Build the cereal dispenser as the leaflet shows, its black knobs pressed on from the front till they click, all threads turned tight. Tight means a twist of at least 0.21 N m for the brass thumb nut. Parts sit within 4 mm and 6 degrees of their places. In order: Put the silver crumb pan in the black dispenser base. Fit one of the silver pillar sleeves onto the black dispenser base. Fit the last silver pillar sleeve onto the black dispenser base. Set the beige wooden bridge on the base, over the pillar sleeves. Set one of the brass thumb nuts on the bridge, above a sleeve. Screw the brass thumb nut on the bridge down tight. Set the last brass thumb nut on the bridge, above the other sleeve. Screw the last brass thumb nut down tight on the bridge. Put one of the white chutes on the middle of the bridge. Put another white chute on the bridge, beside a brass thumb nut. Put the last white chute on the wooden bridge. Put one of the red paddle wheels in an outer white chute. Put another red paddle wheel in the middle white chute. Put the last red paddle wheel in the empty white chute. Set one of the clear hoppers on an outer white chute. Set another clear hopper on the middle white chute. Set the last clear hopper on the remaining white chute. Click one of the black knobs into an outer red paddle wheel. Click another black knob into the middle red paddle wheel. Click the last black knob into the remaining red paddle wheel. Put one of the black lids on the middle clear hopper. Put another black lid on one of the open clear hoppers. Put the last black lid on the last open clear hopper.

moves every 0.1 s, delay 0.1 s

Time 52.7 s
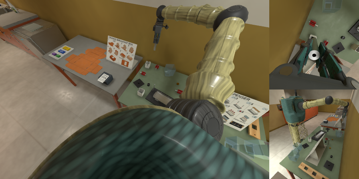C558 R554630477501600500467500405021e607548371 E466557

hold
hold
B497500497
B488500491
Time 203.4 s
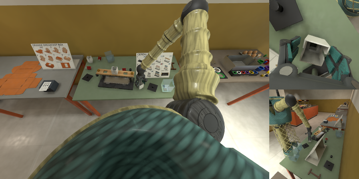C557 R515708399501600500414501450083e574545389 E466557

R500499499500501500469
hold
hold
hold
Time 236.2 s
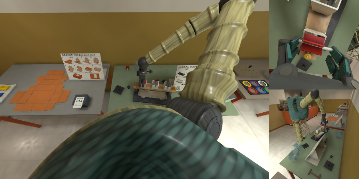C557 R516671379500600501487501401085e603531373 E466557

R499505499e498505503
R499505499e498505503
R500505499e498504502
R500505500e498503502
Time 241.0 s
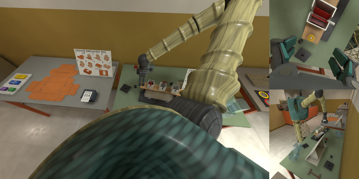C557 R516665379500600501487501401100e605528371 E466557

hold
hold
hold
hold
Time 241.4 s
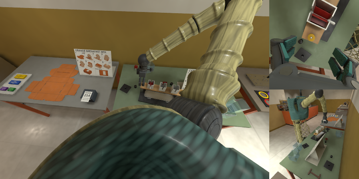C557 R516665379500600501487501401100e605528371 E466557

hold
R498504512
R496509527
R494513540e486507511
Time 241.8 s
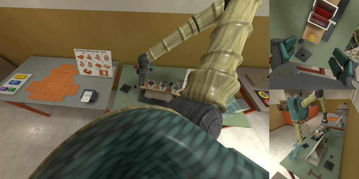C557 R516666381500600501487501401100e604528372 E466557

R493516547e484510513
R493517549500499500500e480512515
R493516549e479512515
R492516549e478514515
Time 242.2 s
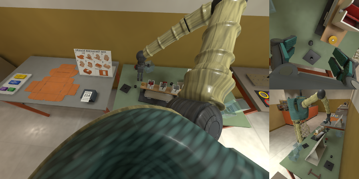C557 R513673401501600500488500401100e596532377 E466557

R492517550501499500500e480515514
R493517551e479518514
R493517550501499501500e480519513
R492517550e478520513
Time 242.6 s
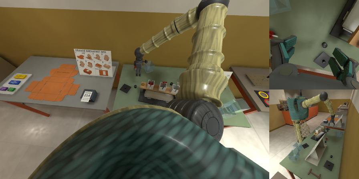C557 R510681423501600500489500401100e586539384 E466557

R492517550e477523513
R492517550501499500500e475525513
R493518550e474526512
R493518550502499500500e472529512
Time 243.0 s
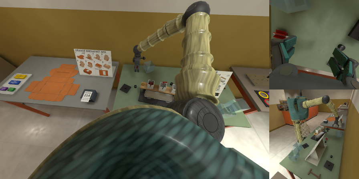C557 R507689445501600500490500400100e576549390 E466557

R492518550e473532510
R492519549
R493519548501499500500
R493519543
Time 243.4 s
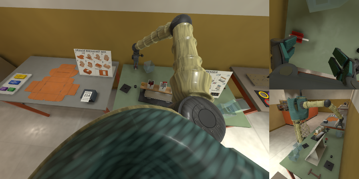C557 R504697467501600500491500400100e563564394 E466557

R494517534
R497510518
R499502505
hold
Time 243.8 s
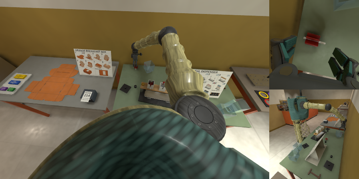C557 R502704481501600500492500400100e551577395 E466557

R500499499
R499502500
R497514500
R495526499501499500500
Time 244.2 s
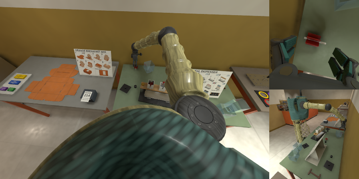C557 R502704482501600501492501400100e551577396 E466557

R496531498
R497528498
R499522499
R500516500e498518498
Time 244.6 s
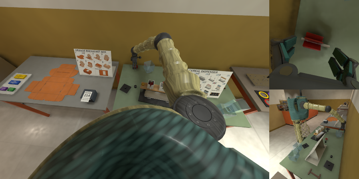C557 R501717481501600501492501400100e546587395 E466557

R499508499e501511499
Re500502500
R499498500
hold
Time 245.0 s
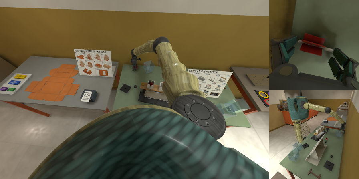C557 R501722481501600501492501400100e545592395 E466557

hold
R500499500500500500480
hold
hold
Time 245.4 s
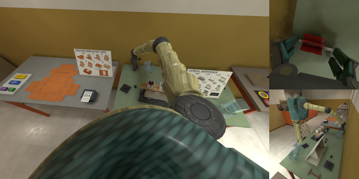C557 R501722481501600501492502400097e545592395 E466557

hold
R499499499
hold
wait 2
R500487500
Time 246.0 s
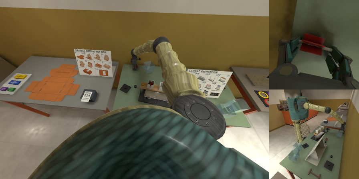C557 R501722481501600501492502400085e545592395 E466557

R500473500
R500460499
R501454498
R500450499
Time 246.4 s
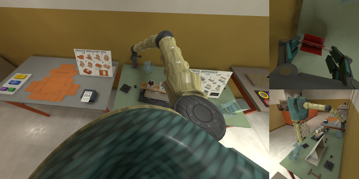C557 R501709481501600502492502400085e548582396 E466557

R500450499499500500500e518467498
R500450499
R501449500
R500448500
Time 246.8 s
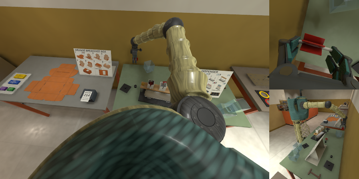C557 R501686481500600502493502400085e556566395 E466557

R499449499e512472496
R499449499e513474495
R500450499e512474494
R499451496e511473493
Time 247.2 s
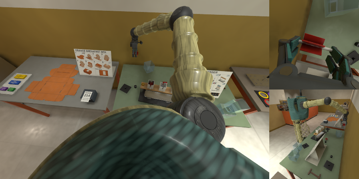C557 R501665481501600502493502400085e562553393 E466557

R497450492e512473492
R494453484e513474492
R492459477
R490472472
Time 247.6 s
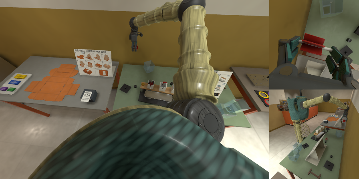C557 R499644476500600502493502400085e568541390 E466557

R489486471
R493495482
R498498494
hold
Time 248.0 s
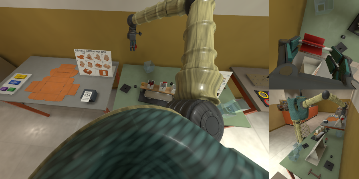C557 R496638467501600502493502400085e572533387 E466557

hold
hold
B500500507
B500500518
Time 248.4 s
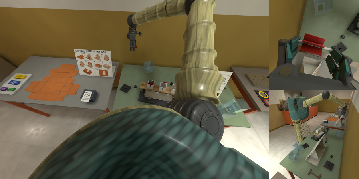C557 R496638467500600501493501400085e572533386 E466557

R498500500 B500500531
R496500500 B500500542
B500500552
R497499498 B500500561
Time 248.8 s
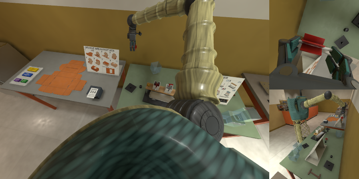C557 R495639467500600501493501400085e575534385 E466557

B500500568
R497499499 B500500573
B500500575
B500500575
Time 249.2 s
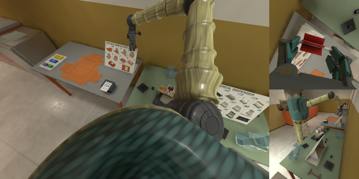C557 R495639467500600501493501400085e576533384 E466557

B500500572
B500500568
B500500561
R501499499 B500500553
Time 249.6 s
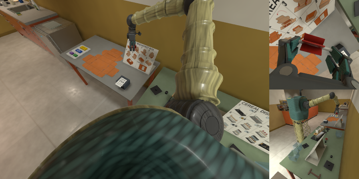C557 R495638467501600501493501400085e575533385 E466557

B500500542
R502499499 B500500531
R502499499 B500500518
R502499499 B499500506
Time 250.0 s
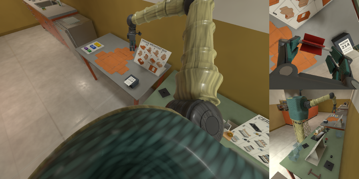C557 R495639467501600501493501400085e573533386 E466557

R503499499 B494500495
R502499499 B485500485
B475501476
R503496497 B466501468
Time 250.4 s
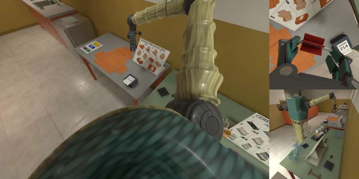C558 R496639467501600501493501400085e570533387 E466557

B457502461
B450502454
R501498497 B444503449
R501497497 B439503444
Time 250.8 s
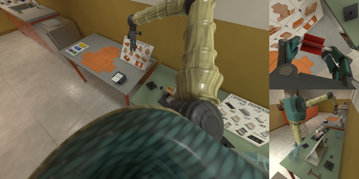C557 R496639467500600501493501400085e567533389 E466557

R501498498 B434504441
B433504440
B433504440
B432504439
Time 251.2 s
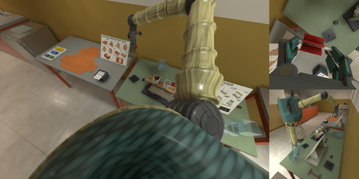C557 R496638467500600501493501400085e565534391 E466557

B434504441
B440503445
B444503450
B449503454
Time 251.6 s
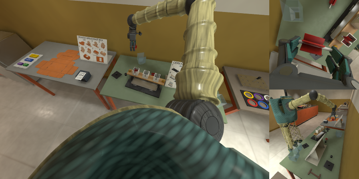C557 R495638467500600501493501400085e565533389 E466557

B457502461
R496498498 B466501470
B474501478
B484501485
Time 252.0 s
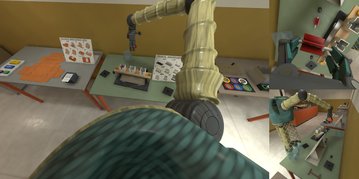C557 R493638466500600502493502400085e566533387 E466557

R496502501
hold
hold
hold
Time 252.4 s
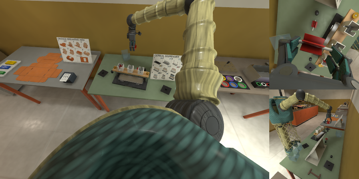C557 R495638467501600501493502400085e572533386 E466557

R505500500
hold
hold
hold
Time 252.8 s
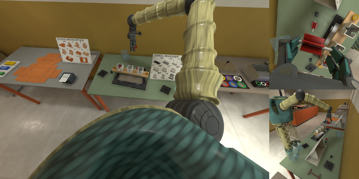C557 R495639467500600501493501400085e571533386 E466557

hold
hold
R498506489500501500500
R494515478500502500500
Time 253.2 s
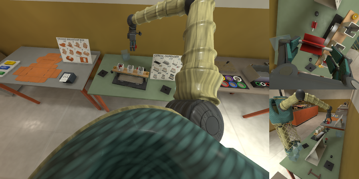C557 R495638467501600502492502400085e572533387 E466557

R489520467500503500500
R486522460500505500500e502498499
R485524457500506500500e499499500
R486526458500506500500e495499501
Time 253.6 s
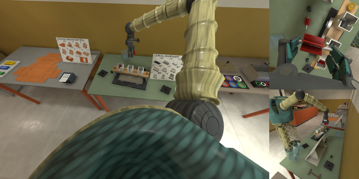C557 R491648452501600502486502401085e573532386 E466557

R488527461499506500500
R488526463499505500500
R489521469500504500500
R492517476500503500500
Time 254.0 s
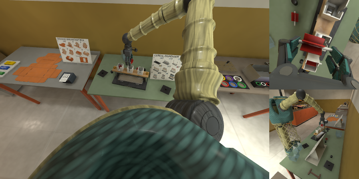C557 R485660435501600501478502402085e569531386 E466557

R494513484e496506503
R497511490e497507503
R499507496
hold
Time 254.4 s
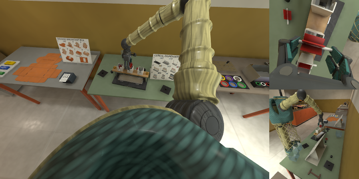C557 R483666429501600501476502403085e566532387 E466557

hold
R499498499500501500500
R500499499
hold
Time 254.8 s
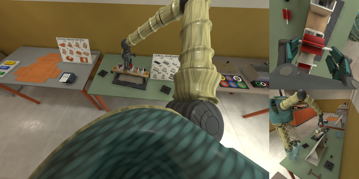C557 R483666429501600501476501403085e566532387 E466557

hold
hold
hold
R500501501
R500503502
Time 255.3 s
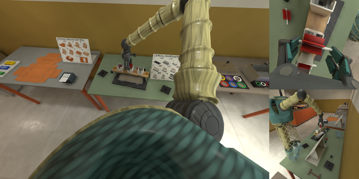C557 R483666429501600501476501403085e566532387 E466557

R500504501
R500504500
R500503500
R500502499
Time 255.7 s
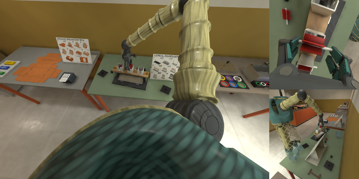C557 R483668429501600501476501403085e566533388 E466557

R499502499
R499503500
R500504500
R500505499
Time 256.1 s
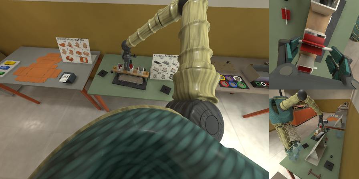C557 R483669429501600501476501403085e565534388 E466557

R500505499
R500505500
R500505500
R499505499
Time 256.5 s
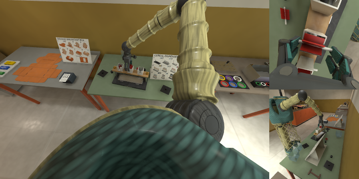C557 R483672429501600501476501403085e564535388 E466557

R499504499
R500504500
R500505500
R500505499
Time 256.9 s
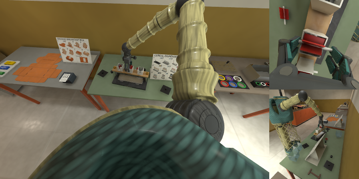C557 R483674430501600501476501403085e563536389 E466557

R499505499
R499505499
R500505499
R500505499e501505501
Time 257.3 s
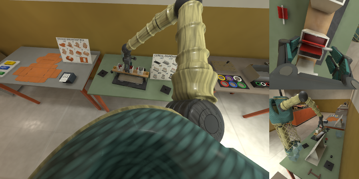C557 R483677429501600501476501403085e562537390 E466557

R500504499
R500504500
R499505500
R499505499
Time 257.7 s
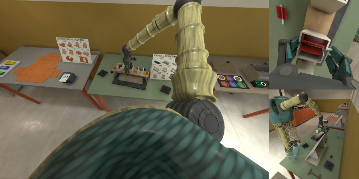C557 R483679429501600501476501403085e562539390 E466557

R500505499
R500504499
hold
B500500500
